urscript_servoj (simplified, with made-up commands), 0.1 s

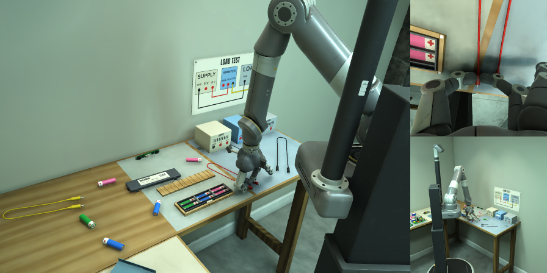R joints -67 42 -13 133 18 9 76, 298 278 7, 8 -7 -99, 75 -65 11, 4, tips 0 -16 158, 30 121 160, 0 12 160, -30 121 160. Torso joints 835. Base. Camera -712 508 753, 88 -5 -47, -2 -100 6
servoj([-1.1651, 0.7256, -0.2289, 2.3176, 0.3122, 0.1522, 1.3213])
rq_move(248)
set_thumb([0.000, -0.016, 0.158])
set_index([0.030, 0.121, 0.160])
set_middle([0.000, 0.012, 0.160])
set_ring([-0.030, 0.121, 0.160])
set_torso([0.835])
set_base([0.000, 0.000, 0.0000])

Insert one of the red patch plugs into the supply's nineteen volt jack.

servoj([-1.1728, 0.7136, -0.2370, 2.3215, 0.3086, 0.1629, 1.3196])
rq_move(255)
set_thumb([0.000, -0.012, 0.156])
set_index([0.030, 0.113, 0.166])
set_middle([0.000, 0.007, 0.158])
set_ring([-0.030, 0.113, 0.166])
set_base([0.000, 0.000, 0.0003])
